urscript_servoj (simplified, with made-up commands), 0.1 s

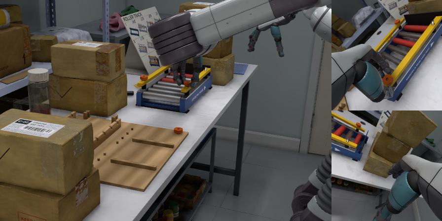R joints -19 22 52 138 44 -81 5, 304 -562 167, 0 0 -100, 94 -34 0, 119, tips 21 -14 152, 30 130 154, 6 130 155. L joints 84 23 -95 115 29 -72 71, 548 -150 112, 0 0 -100, -87 50 0, 37, tips 21 -30 153, 35 -88 155, 9 -86 154. Torso joints 514. Base. Camera 146 1513 617, 26 -90 -34, -96 -29 3
right: servoj([-0.3260, 0.3900, 0.9132, 2.4024, 0.7731, -1.4092, 0.0938])
right: rq_move(0)
right: set_thumb([0.021, -0.014, 0.152])
right: set_index([0.030, 0.130, 0.154])
right: set_middle([0.006, 0.130, 0.155])
left: servoj([1.4672, 0.4037, -1.6651, 2.0154, 0.5018, -1.2601, 1.2394])
left: rq_move(176)
left: set_thumb([0.021, -0.030, 0.153])
left: set_index([0.035, -0.088, 0.155])
left: set_middle([0.009, -0.086, 0.154])
set_torso([0.514])
set_base([0.000, 0.000, 0.0000])

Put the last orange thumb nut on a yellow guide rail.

left: servoj([1.4771, 0.4112, -1.6556, 2.0311, 0.5161, -1.2707, 1.2355])
left: rq_move(177)
left: set_thumb([0.021, -0.030, 0.154])
left: set_index([0.034, -0.086, 0.155])
